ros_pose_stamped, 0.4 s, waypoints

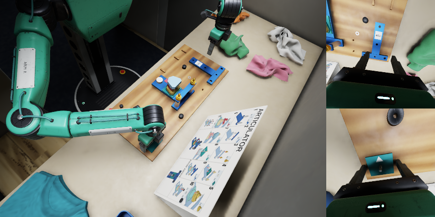R 630 -259 826, 0 -1 -100, 0 100 -1, 90. L 578 252 952, 0 0 -100, -1 100 0, 65. Base. Camera 805 -487 1612, -26 42 -87, 77 63 7
right_pose: {position: {x: 0.6298, y: -0.2587, z: 0.8257}, orientation: {x: -0.002, y: 1.000, z: -0.004, w: 0.000}}
right_gripper: {position: 0.0902}
left_pose: {position: {x: 0.5778, y: 0.2518, z: 0.9518}, orientation: {x: -0.006, y: 1.000, z: 0.001, w: 0.002}}
left_gripper: {position: 0.0651}
base: {forward: 0.0000, left: 0.0000, turn_left: 0.000}

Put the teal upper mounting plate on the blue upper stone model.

right_pose: {position: {x: 0.6303, y: -0.2589, z: 0.8255}, orientation: {x: -0.001, y: 1.000, z: -0.004, w: 0.004}}
right_gripper: {position: 0.0486}
left_pose: {position: {x: 0.5786, y: 0.2512, z: 0.9510}, orientation: {x: 0.000, y: 1.000, z: -0.002, w: 0.002}}
